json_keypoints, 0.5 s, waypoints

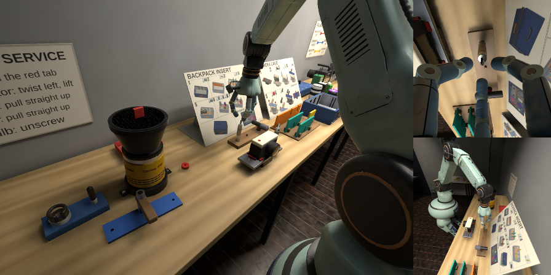R 428 -306 957, 0 1 -100, 78 -63 0, 30, tips 0 -23 146, 20 11 147, -20 11 147. Base. Camera 35 284 1278, 59 -60 -53, -68 -73 7
{"arm": {"points": [427.6, -307.7, 1076.9, 408.8, -290.5, 957.1, 447.6, -321.6, 956.8], "thumb": [0.0, -22.8, 146.5], "index": [19.7, 11.4, 146.9], "middle": [-20.1, 11.4, 146.9]}, "base": [0.0, 0.0, 0.000]}

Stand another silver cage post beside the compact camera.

{"arm": {"points": [428.1, -307.5, 1033.9, 409.1, -290.0, 914.1, 448.2, -321.6, 913.8], "thumb": [0.0, -23.5, 147.2], "index": [19.8, 11.5, 146.8], "middle": [-20.2, 11.4, 146.9]}}
